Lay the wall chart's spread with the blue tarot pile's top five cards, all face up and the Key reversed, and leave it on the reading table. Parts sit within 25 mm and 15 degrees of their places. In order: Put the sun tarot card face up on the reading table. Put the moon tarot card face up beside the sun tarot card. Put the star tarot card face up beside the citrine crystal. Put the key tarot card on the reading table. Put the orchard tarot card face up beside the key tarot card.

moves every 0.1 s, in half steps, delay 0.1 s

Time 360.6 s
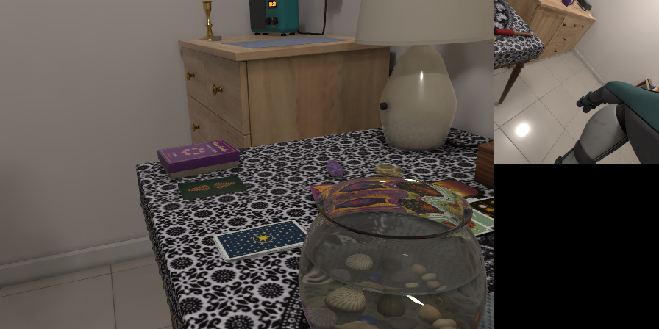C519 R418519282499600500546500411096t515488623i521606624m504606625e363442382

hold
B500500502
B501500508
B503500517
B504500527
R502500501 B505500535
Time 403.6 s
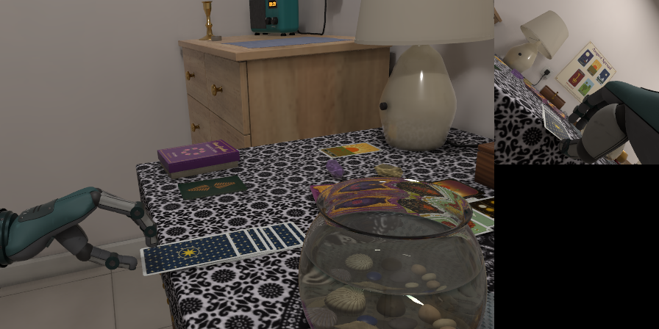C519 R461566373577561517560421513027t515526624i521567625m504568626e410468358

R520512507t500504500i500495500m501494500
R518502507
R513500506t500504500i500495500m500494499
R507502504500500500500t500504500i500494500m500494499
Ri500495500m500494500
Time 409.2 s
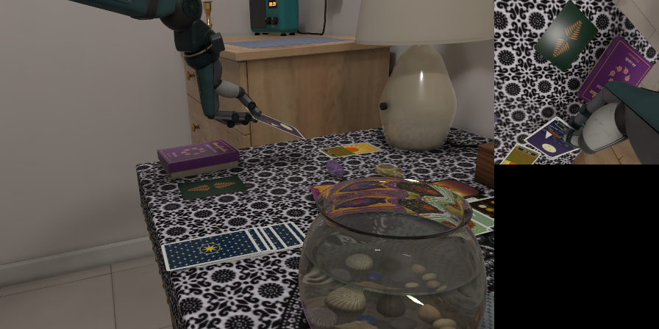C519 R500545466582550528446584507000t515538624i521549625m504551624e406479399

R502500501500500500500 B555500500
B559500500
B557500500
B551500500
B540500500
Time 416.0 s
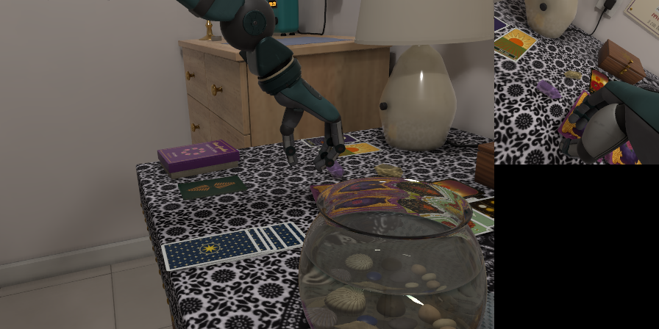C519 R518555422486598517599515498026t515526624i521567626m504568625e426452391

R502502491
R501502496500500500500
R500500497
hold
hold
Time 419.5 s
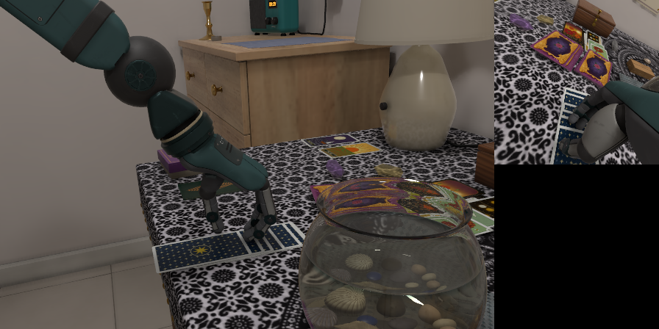C519 R489565386487597520599515493026t515526624i521567626m504567625e400456358

R488500495
R488500495
R490500497
R500498500
R510494503
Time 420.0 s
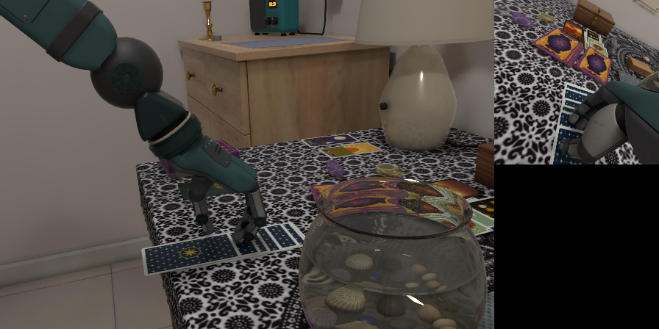C519 R486565385487597520599515493026t515526624i521567626m504567625e398454357

R516490506
R515484504
R506478502
R496474499
R483476496
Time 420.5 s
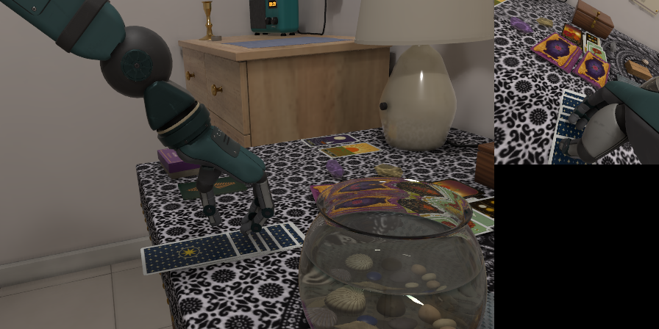C519 R489561386487597520599515493026t515526624i521567626m504567625e397453357

R477482493
R484488494
R494496498
hold
hold
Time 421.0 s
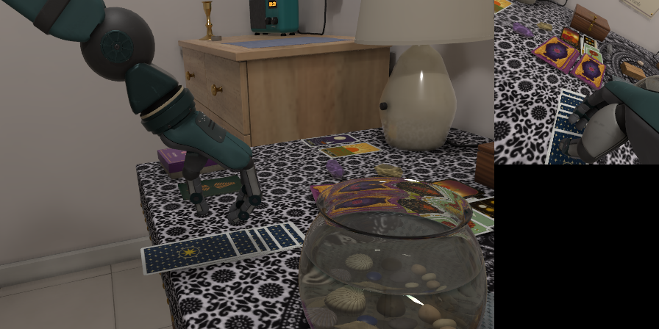C519 R485558385487597520599515493026t515526624i521567626m504567625e394451356

R478496486499494489500
R454494471496488473500
R435494459495484459500
R428500458493484450500
R430506462492486444500
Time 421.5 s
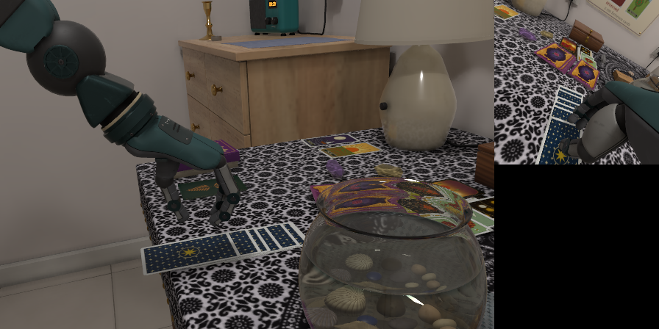C519 R476557378508598517600492502026t515526624i521567626m504568625e383443352

R436512467492488444500
R448520475494492442500
R457526479495494441500
R468534486497496442500
R477540491500498445500
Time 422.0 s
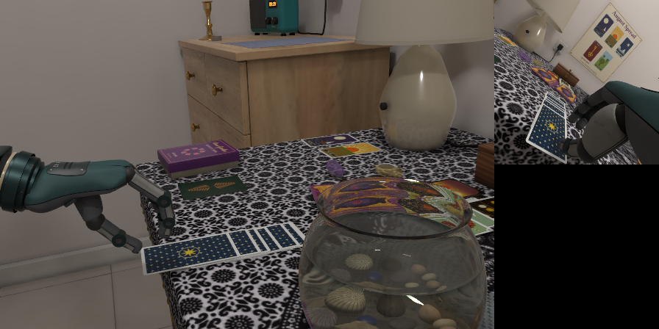C519 R463560371556581514581442512026t515526624i521567626m504568625e395450353

R491542498503498453500
R503540503503500463500
R515528504502500479500
R522512508t500505500i500494499m500495500
R520502507
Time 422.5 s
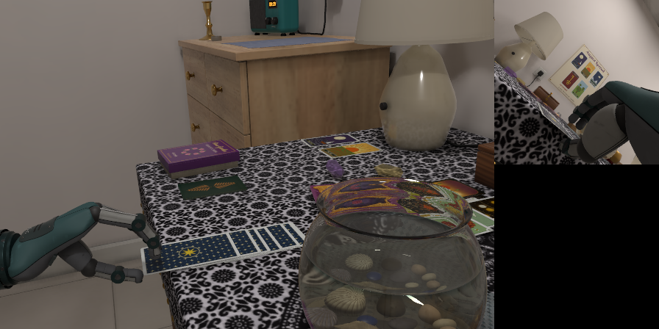C519 R463568370579559515558419511026t515526624i521567626m504567625e412471357

R515500504500500500500t500505500i500494500m500495500
Rt500504500i500496500m500495500
Rt500503500i500496500m500495500
Rt500504500i500495500m500495500
Rt500504500i500495500m500495500
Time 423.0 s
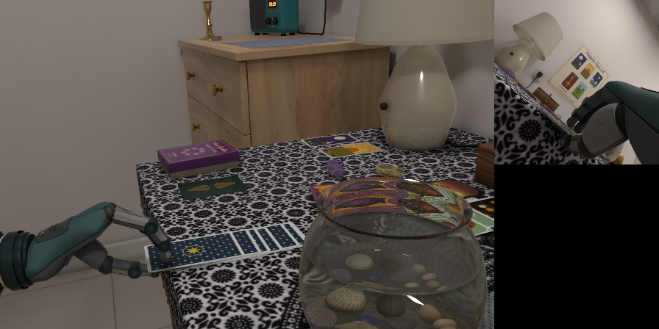C519 R466568371579559515558419511011t515533624i521559625m504559625e412471357

Rt500504500i500495500m500495500
Rt500504500i500495500m500495500
R500498500t500504500i500495500m500495500
R502488501t500503499i500498499m500499499
R502476501t501507497i500496497m500499498
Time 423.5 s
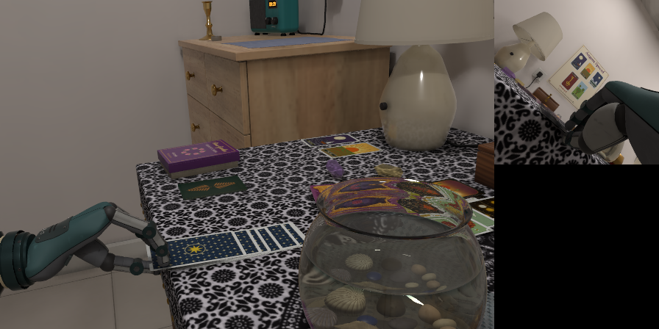C519 R466567371579559515558419511003t515536625i521553626m504553626e412470357

R506460502t501511496i500495497m500498498
R510444503t501509497
R515434504500500500500m500497499
R517432504i499495498
R515438504
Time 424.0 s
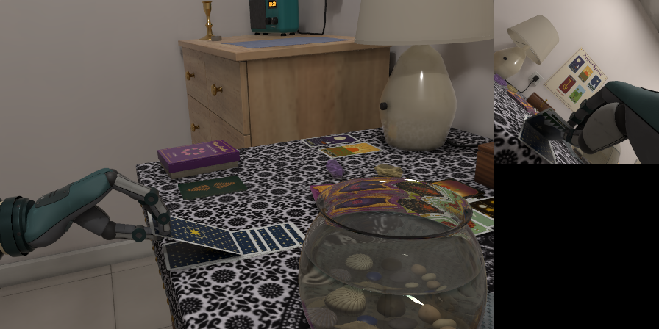C519 R468554372579559516558419511000t515541623i521552625m504553625e401456355

R510444503
R506456502
R503468500
R502482501
hold
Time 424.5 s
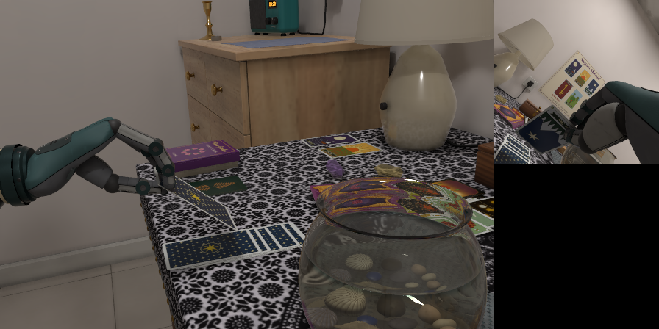C519 R470542373579559516558419511000t515541623i521552624m504553625e391448353

R500500500
hold
hold
hold
R502488504482498500500
R504478508459496502500
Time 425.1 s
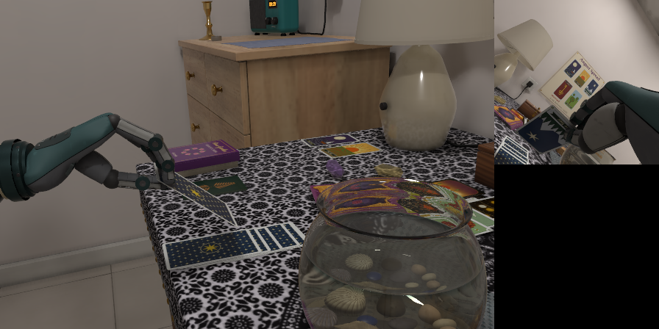C519 R471541373579560513558420516000t515541623i521552624m504553625e390447353

R506470518439492504500
R514468527425486505500
R520468535420482505500
R525472539421478507500
R529478546423474508500
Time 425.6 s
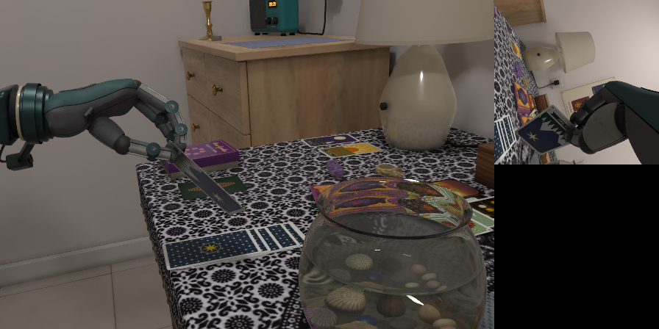C519 R475533379578560482554451569000t515541623i521552624m504553625e375438353

R531484550423470508500
R533488554423466508500
R536490557425462508500
R538494558427460509500
R539496559428456507500
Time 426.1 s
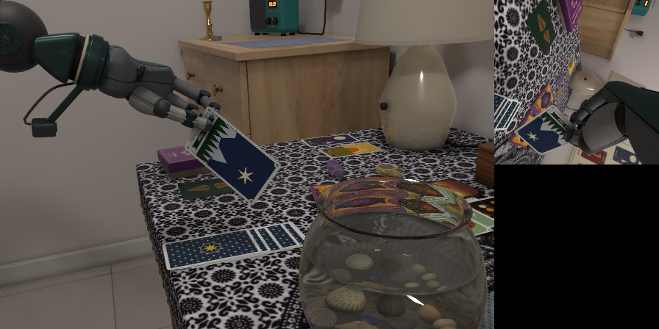C519 R485530392583547469527515595000t515541623i521552624m504553625e374439356

R539498559431452507500
R542500559433450508500
R543502560435448508500t499505498
R545504559438446508500
R545506559441442511500
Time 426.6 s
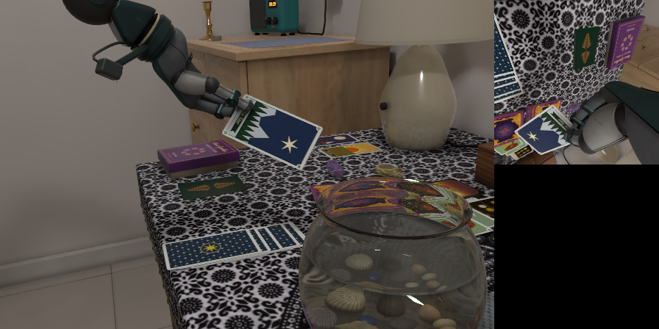C519 R497529408592537485483570570000t515541623i521552624m504553625e385446364

R546508557443440512500
R549514557447438513500
R549518557452436514500
R545526552458440512500
R542534543467448511500
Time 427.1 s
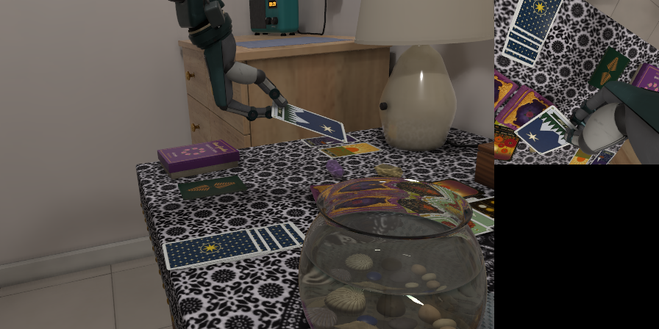C519 R509534425586549518449586510000t515541623i521552624m504553625e402466376

R529540527478462508500
R517540514489478504500
R508522506496492502500
R503506503500498500500
hold
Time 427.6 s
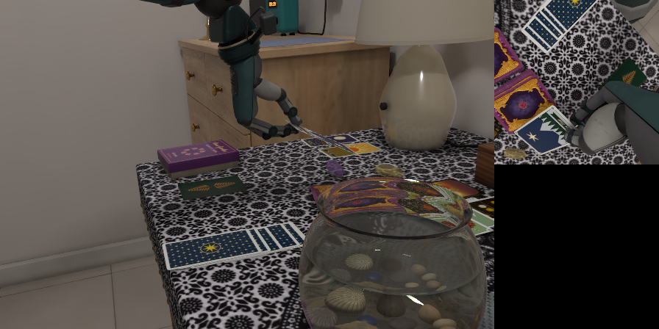C519 R514542429579555528445583490000t515541623i521552624m504553625e409480380

hold
hold
hold
R500500500500500500500 B504500500
B515500500
B530500500
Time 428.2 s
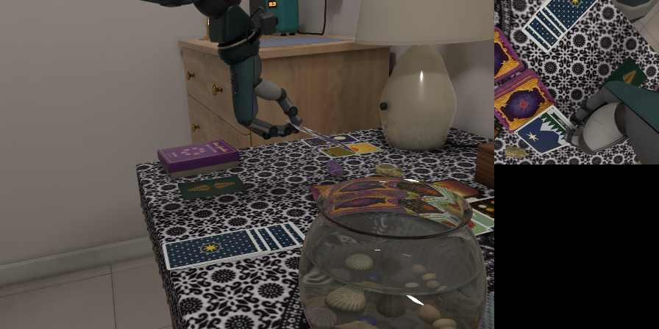C519 R514542430579555528446583490000t515541623i521552624m504553625e411479381

B544500500
B553500501
B555500501
B552500501
Rt501505498m500497498 B544500500
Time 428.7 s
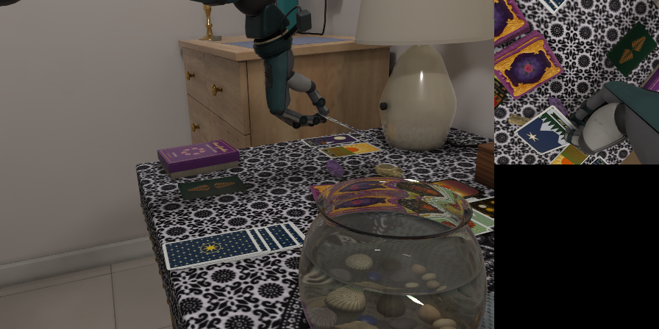C519 R531542449579555528445583490000t515541623i521552624m504553625e428479401

B531500500
B515500500
hold
hold
hold
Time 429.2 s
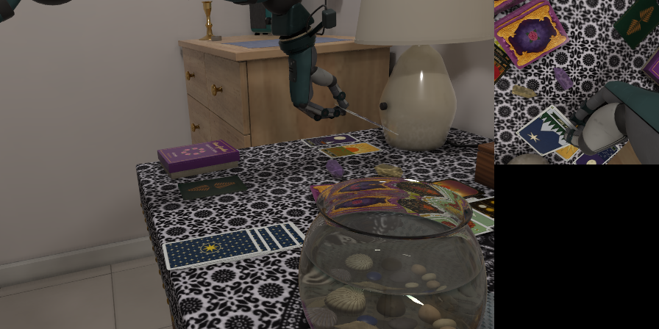C519 R538542457579555528446583490000t515540623i521552624m504552624e434479408

hold
hold
R509516502
R519534506
R523548507
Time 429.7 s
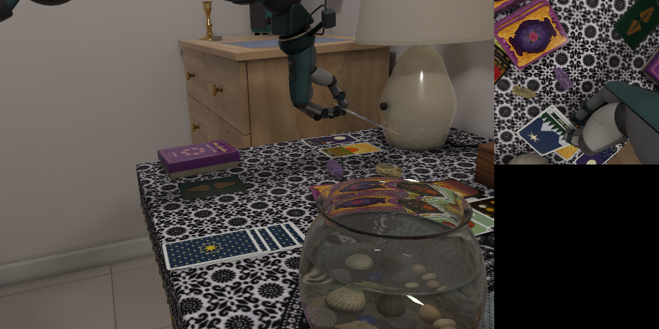C519 R539545458579555528445583490000t515540623i521552624m504552624e436484408

R520548504
R512542502
R504532501
R497528500
R491526498
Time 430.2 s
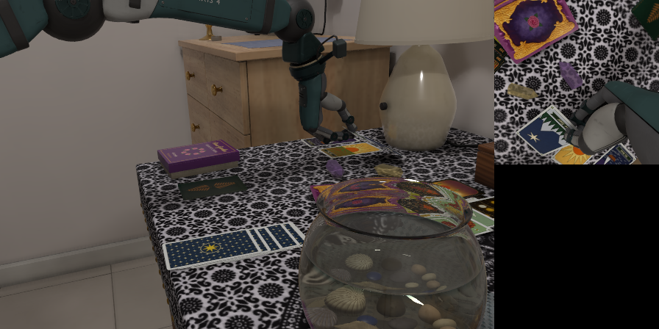C519 R543555459579555528446583490000t515540623i521552624m504552624e438492410

R493516496
hold
hold
hold
Rt500503499i500497499m500499499
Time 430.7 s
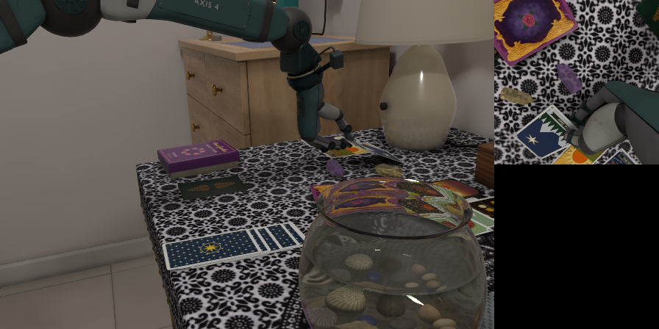C519 R542558458579555528446583490000t515540623i521552624m504552624e438490409

Rt500499500i500499500m500499500
Rt500498500i500502500m500502500
Rt500496500i500504500m500504500
hold
Rt500498500i500504500m500505500
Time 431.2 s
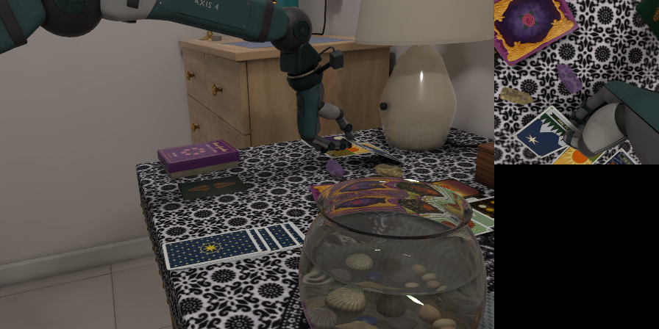C519 R542558458579555528446583490003t515537623i521555624m504555624e438490409

Rt500499501i500504501m500504501
Rt500498501i500504501m500504501
R500506500
R500514500t500498501i500502500
R494516500
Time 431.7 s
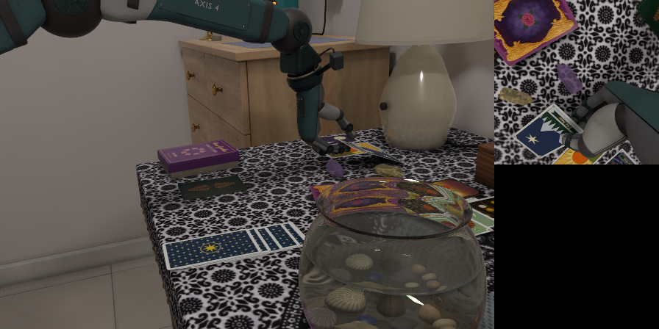C519 R542560458579555528445583490011t515534624i521560625m504560625e438491409

R485508496
R477500493
R471498491
R475494489502508501500t501493500i500507500m500507500
R483484486507522504500
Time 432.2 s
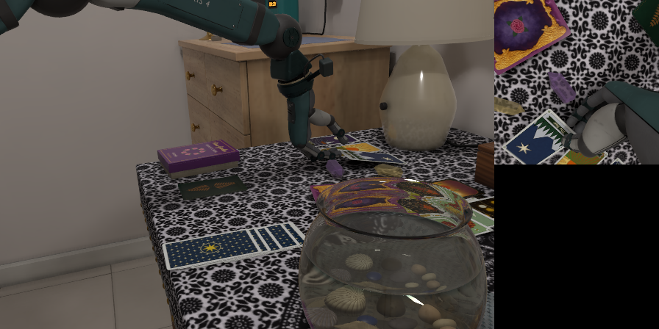C519 R536560456579555526445583492014t515532625i521561625m504562625e435481408

R486480480513540506500
R485482471520560507500t500497500
R482488466526574509500
R480492462529582512500
R477494462529584512500
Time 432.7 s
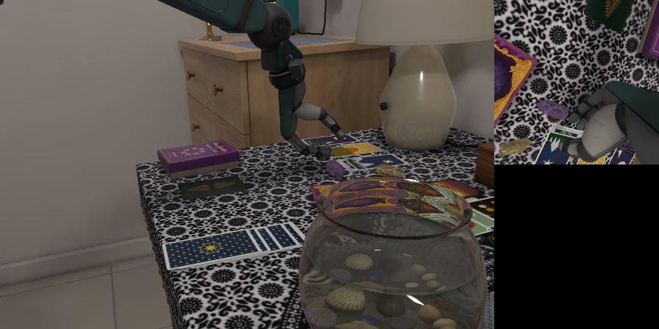C519 R532557447580559491449576540026t515526625i521567625m504567625e431473405

R478494463532584511500
R479496466532584511500
R479498466532582511500
R482498466532582511500
R482498466532584511500
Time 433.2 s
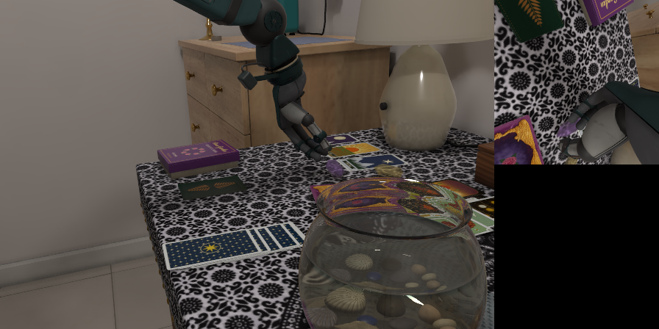C519 R525556436552574458493553585026t515526625i521567625m504567625e429466400

R482498469533582510500
R483498467535584511500
R485498469535582511500
R486498467536582510500
R487496466536582507500
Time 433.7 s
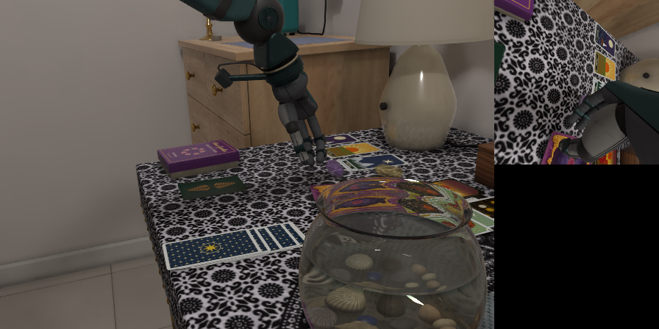C519 R519557427510592461556527578026t515526625i521567625m504567625e426461395

R487496466538582508500
R490498463538582508500
R493498462538582508500
R493498462536576507500
R493498465532568506500
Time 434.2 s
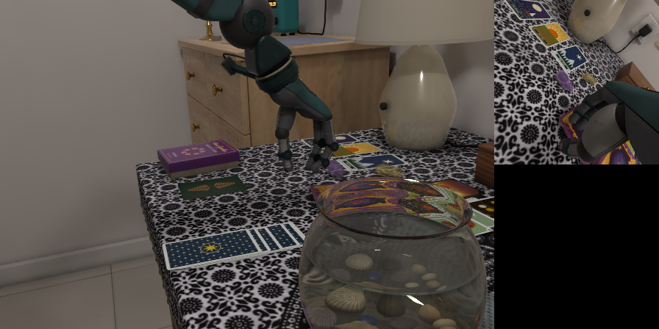C519 R515556419486599498596514525026t515526625i521567625m504567625e423455388

R493498468527556505500
R495500475521542502500
R499500483514528502500
R499500492
hold
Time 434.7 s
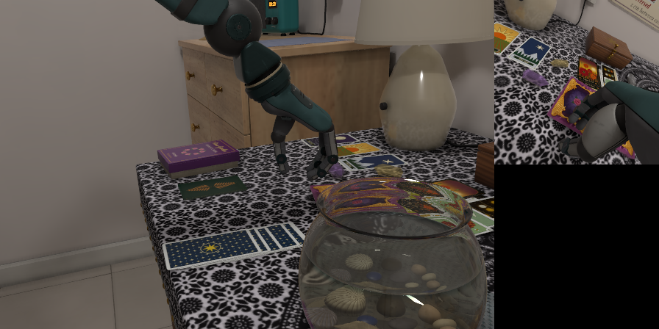C519 R514556415487597520599515493026t515526625i521567625m504567625e421452385

hold
hold
R500500500 B496500500
B485500500
B470500500
B456500500
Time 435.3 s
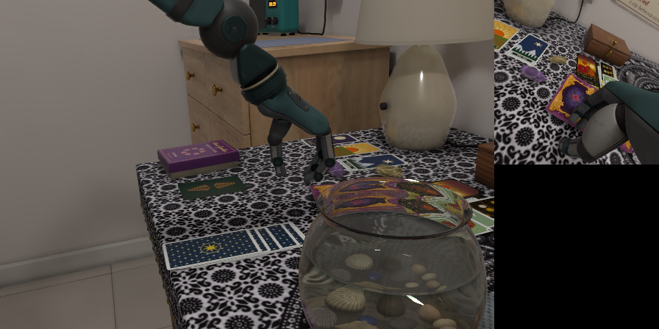C519 R510556410486597520599515493026t515526625i521567625m504567625e417452380

B447500500
B445500500
B448500500
B457500500
B469500500
